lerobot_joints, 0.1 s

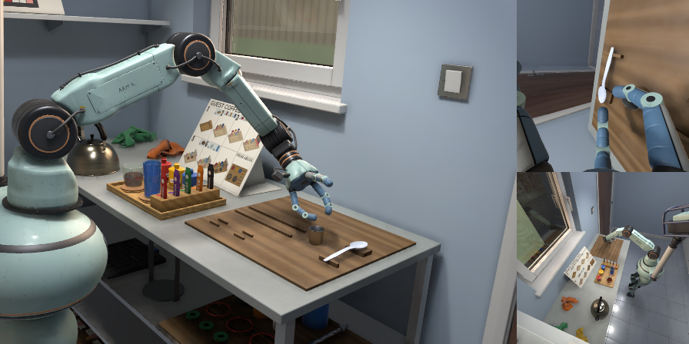R joints 9 54 78 -65 60 -34, 577 -300 106, -5 -79 -61, 35 56 -76, 91, tips 0 -110 128, 22 13 147, -22 13 147. Torso joints 319. Base. Camera -384 -1124 560, 64 72 -28, 76 -65 5
{"j1.pos": 9.5, "j2.pos": 54.2, "j3.pos": 78.0, "j4.pos": -65.0, "j5.pos": 59.9, "j6.pos": -34.3, "grip.pos": 64, "thumb_x.pos": 0.0, "thumb_y.pos": -110.2, "thumb_z.pos": 127.7, "index_x.pos": 21.6, "index_y.pos": 12.7, "index_z.pos": 146.7, "middle_x.pos": -21.8, "middle_y.pos": 12.8, "middle_z.pos": 146.9, "t1.pos": 319.3, "forward.pos": 0.0, "left.pos": 0.0, "turn_left.pos": 0.0}

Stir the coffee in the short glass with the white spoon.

{"j1.pos": 11.4, "j2.pos": 53.1, "j3.pos": 77.2, "j4.pos": -59.7, "j5.pos": 57.3, "j6.pos": -21.0, "grip.pos": 64, "thumb_x.pos": 0.0, "thumb_y.pos": -110.1, "thumb_z.pos": 127.7, "index_x.pos": 21.2, "index_y.pos": 12.9, "index_z.pos": 146.9, "middle_x.pos": -22.2, "middle_y.pos": 12.7, "middle_z.pos": 146.4, "t1.pos": 319.2, "forward.pos": 0.0, "left.pos": 0.0, "turn_left.pos": 0.0}
